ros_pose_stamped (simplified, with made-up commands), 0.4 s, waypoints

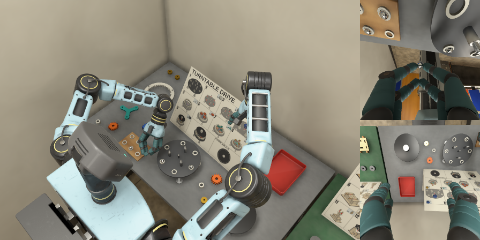R 554 -118 379, 0 0 -100, 0 100 0, 112, tips 19 -66 131, 19 66 131, -19 66 131, -19 -66 131. L 348 214 113, -67 -15 -73, 22 -97 -1, 10, tips 18 12 131, 19 -13 131, -19 -7 131, -19 6 131. Base. Camera -69 -455 1310, 42 45 -79, 70 -71 -4
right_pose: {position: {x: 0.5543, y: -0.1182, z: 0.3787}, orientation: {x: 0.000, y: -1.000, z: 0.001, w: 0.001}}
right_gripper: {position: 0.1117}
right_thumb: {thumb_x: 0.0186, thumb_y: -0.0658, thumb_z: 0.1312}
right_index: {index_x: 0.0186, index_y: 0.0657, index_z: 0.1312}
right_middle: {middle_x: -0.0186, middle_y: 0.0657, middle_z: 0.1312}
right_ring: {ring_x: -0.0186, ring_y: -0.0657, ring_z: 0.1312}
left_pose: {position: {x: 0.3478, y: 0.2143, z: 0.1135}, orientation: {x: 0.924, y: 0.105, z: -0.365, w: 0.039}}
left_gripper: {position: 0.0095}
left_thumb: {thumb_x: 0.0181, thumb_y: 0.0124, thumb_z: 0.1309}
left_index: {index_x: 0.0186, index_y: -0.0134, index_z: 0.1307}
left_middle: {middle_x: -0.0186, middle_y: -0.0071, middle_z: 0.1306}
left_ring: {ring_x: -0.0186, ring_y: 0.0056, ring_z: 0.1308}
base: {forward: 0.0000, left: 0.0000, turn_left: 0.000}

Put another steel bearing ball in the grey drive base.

right_pose: {position: {x: 0.5543, y: -0.1183, z: 0.3789}, orientation: {x: 0.000, y: -1.000, z: 0.000, w: 0.001}}
left_pose: {position: {x: 0.3615, y: 0.1335, z: 0.1151}, orientation: {x: 0.930, y: 0.040, z: -0.365, w: 0.017}}
left_gripper: {position: 0.0000}
left_thumb: {thumb_x: 0.0182, thumb_y: 0.0093, thumb_z: 0.1299}
left_index: {index_x: 0.0186, index_y: -0.0082, index_z: 0.1290}
left_middle: {middle_x: -0.0186, middle_y: -0.0028, middle_z: 0.1287}
left_ring: {ring_x: -0.0186, ring_y: 0.0000, ring_z: 0.1285}
